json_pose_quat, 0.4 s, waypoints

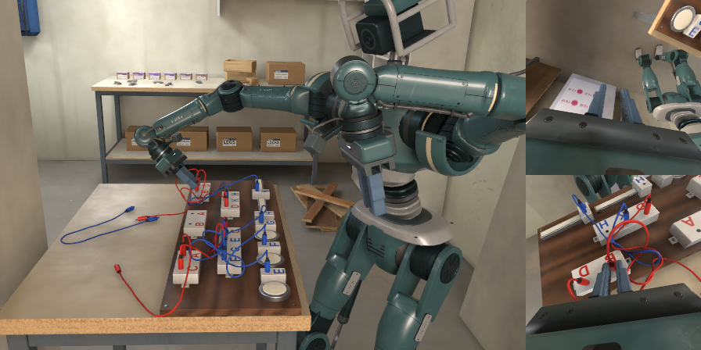R 361 -452 926, -54 52 -66, 70 72 0, 11. L 412 333 1142, -24 11 -97, -39 -92 -1, 26. Base. Camera 976 848 1432, -53 -79 -31, -84 55 3
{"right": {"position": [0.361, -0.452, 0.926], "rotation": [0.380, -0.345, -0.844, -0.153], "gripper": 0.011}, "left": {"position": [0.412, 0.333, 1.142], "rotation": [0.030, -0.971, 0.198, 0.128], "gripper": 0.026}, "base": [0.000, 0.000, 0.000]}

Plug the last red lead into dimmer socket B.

{"right": {"position": [0.361, -0.453, 0.913], "rotation": [0.378, -0.346, -0.845, -0.152], "gripper": 0.007}, "left": {"position": [0.412, 0.332, 1.142]}}
